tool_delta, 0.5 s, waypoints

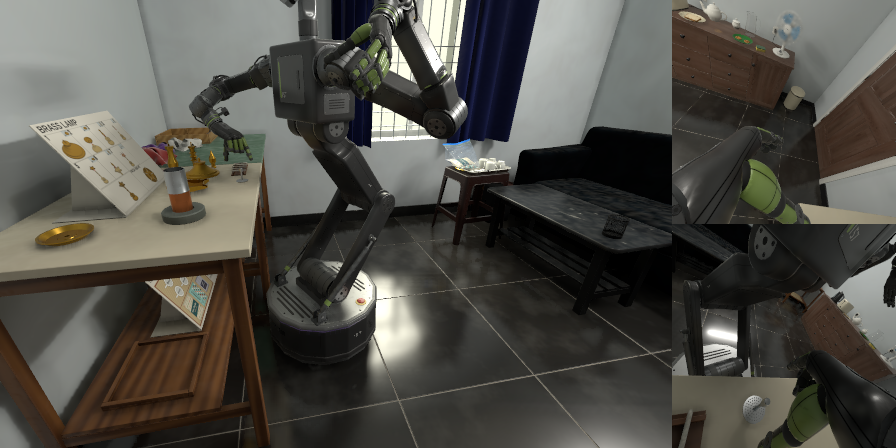R -377 270 1184, 10 99 -4, 92 -11 -38, 72, tips 15 -12 123, 15 106 124, 6 44 74, -10 40 66, -21 39 60. L 12 -21 678, -79 57 -21, -45 -30 84, 96, tips 15 12 123, 21 -106 124, 4 -106 125, -13 -107 122, -28 -104 102. Base. Camera 1142, 0 42 91, 100 1 0

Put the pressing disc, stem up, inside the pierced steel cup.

R502501529500500500473t500521502i500483502m500500500r499500500l500500500 L500500500 B500500500
